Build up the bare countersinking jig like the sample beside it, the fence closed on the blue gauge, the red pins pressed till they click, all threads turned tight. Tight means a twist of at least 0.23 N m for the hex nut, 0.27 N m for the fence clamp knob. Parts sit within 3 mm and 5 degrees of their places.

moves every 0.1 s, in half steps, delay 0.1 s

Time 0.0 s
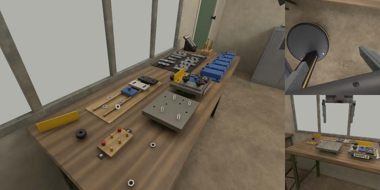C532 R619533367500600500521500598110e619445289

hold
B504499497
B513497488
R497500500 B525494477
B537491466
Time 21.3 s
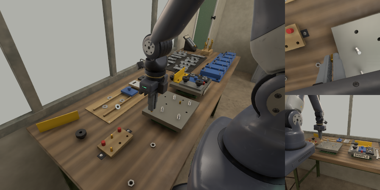C532 R512585362499600499559502581006e539452336

R589488571
R589490571
R588494570
R588502570
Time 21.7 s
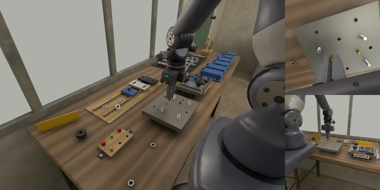C532 R531583377499600499559502581006e550450342

R584508569
R565518554
R545528537
R522524518
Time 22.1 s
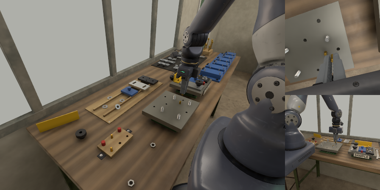C532 R546585390499600499559502581006e558453350

R507514507
hold
hold
hold
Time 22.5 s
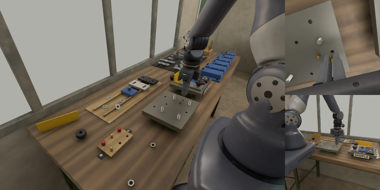C532 R548588392499600499559501581006e558455354

hold
hold
R497500497
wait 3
R503506500
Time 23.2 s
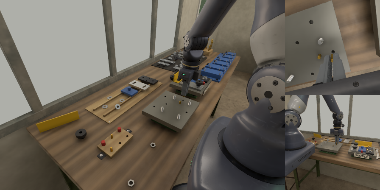C532 R548588391499600499559501581006e558455354

R504514498
R503516500
R500514500
R500512500
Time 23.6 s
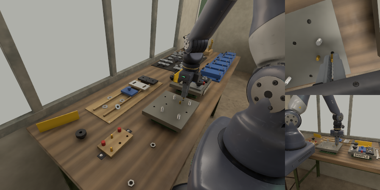C532 R548591391499600499559501581006e558456356

R501510499
R501510499
R500512500
R500512500
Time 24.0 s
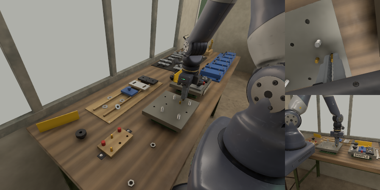C532 R548593392499600499559501581006e557458359

R501512499
hold
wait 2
R501504499
R501502499500500500510
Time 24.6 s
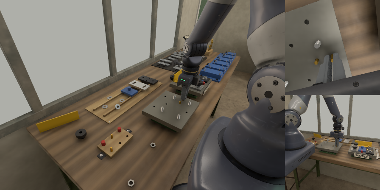C532 R548594392499600499559501581006e557458360

R501500499
hold
hold
R500496500
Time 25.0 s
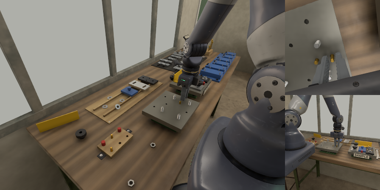C532 R548594391499600499559501581016e557458360

R500484500
R500474500
R500480500
R500490500
